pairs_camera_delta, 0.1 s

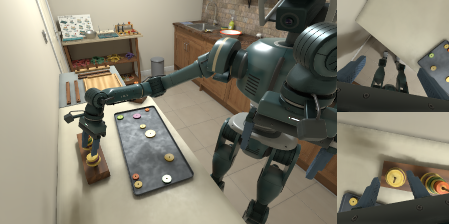R -308 141 743, -24 92 30, -76 -37 53, 57. L 211 87 375, 0 82 57, -80 -35 49, 110. Base. Camera 690, 0 -82 -57

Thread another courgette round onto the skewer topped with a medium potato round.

R: position x=+22 y=-17 z=-25 rotation rx=+0.0 ry=-2.8 rz=-2.3 | L: position x=+0 y=+0 z=+0
